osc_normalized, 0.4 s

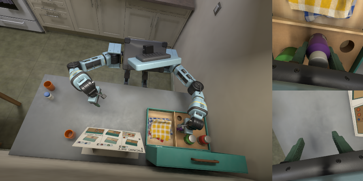R 508 -320 184, 2 24 -97, 99 -14 -1, 72. L 671 332 87, -1 0 -100, -99 15 1, 49. Base. Camera 853 -177 1111, -43 12 -90, -1 99 13

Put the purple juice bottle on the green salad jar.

[0.000, 0.000, 0.000, 0.000, 0.000, 0.000, -0.31, -0.004, 0.002, -0.013, 0.000, 0.000, 0.000, 0.17, 0.000, 0.000, 0.000]
